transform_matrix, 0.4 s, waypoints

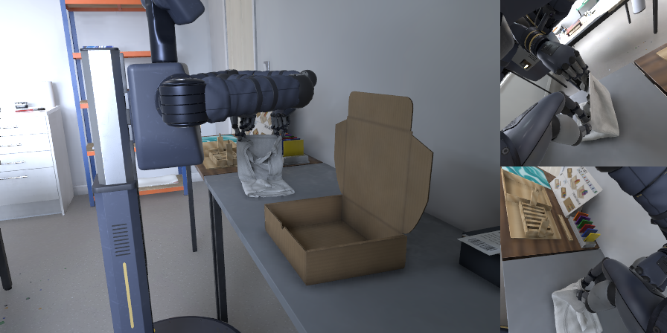R 317 229 180, 0 0 -100, 78 63 0, 0, tips 16 41 123, 17 54 124, 7 45 62, -10 43 56, -22 42 51. L 465 207 180, 0 -1 -100, 98 20 0, 0, tips 17 -41 123, 18 -55 124, 7 -45 63, -10 -43 56, -22 -42 51. Base. Camera -38 -1119 433, 27 93 -25, 96 -28 -4
right matrix: -0.630 0.776 -0.002 0.317 0.776 0.630 -0.001 0.229 0.000 -0.002 -1.000 0.180; gripper: 0.000; thumb: 0.016 0.041 0.123; index: 0.017 0.054 0.124; middle: 0.007 0.045 0.062; ring: -0.010 0.043 0.056; little: -0.022 0.042 0.051
left matrix: -0.198 0.980 -0.004 0.465 0.980 0.198 -0.005 0.207 -0.005 -0.005 -1.000 0.180; gripper: 0.000; thumb: 0.017 -0.041 0.123; index: 0.018 -0.055 0.124; middle: 0.007 -0.045 0.063; ring: -0.010 -0.043 0.056; little: -0.022 -0.042 0.051
base: 0.000 0.000 0.000

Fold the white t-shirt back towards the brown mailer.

right matrix: -0.655 0.755 0.009 0.320 0.755 0.655 0.017 0.245 0.008 0.018 -1.000 0.190; thumb: 0.019 0.070 0.108; index: 0.022 0.027 0.108; middle: 0.007 0.044 0.063; ring: -0.011 0.043 0.056; little: -0.021 0.041 0.051
left matrix: -0.199 0.980 -0.004 0.468 0.980 0.199 -0.004 0.223 -0.003 -0.005 -1.000 0.190; thumb: 0.018 -0.062 0.114; index: 0.020 -0.036 0.114; middle: 0.007 -0.044 0.063; ring: -0.011 -0.043 0.055; little: -0.021 -0.041 0.052
base: 0.000 0.000 -0.001
